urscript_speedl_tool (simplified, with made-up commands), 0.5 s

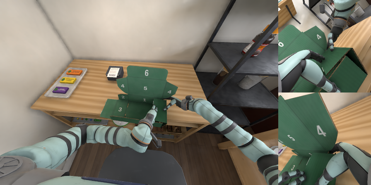R 134 496 295, -94 30 -16, -3 39 92, 81, tips 0 -6 102, 18 89 104, 3 91 105. L 72 501 216, 16 91 37, -36 40 -84, 81, tips 13 10 104, 18 -88 105, 3 -90 106. Base. Head 6 46. Camera 1372, -1 79 61, 100 1 0

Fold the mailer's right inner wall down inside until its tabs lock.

right: speedl(in_tool([-0.052, -0.065, -0.106, 0.15, -0.49, -0.64]), a=5)
right: rq_move(0)
right: set_thumb([0.025, -0.015, 0.004])
right: set_index([0.000, 0.000, 0.000])
right: set_middle([0.000, 0.000, 0.000])
left: speedl(in_tool([0.002, -0.001, -0.001, 0.00, 0.00, 0.00]), a=5)
left: rq_move(0)
left: set_thumb([0.002, 0.002, 0.000])
left: set_index([0.000, 0.000, 0.000])
left: set_middle([0.000, 0.000, 0.000])
set_base([0.000, 0.000, 0.000])
set_head([0.00, 0.00])
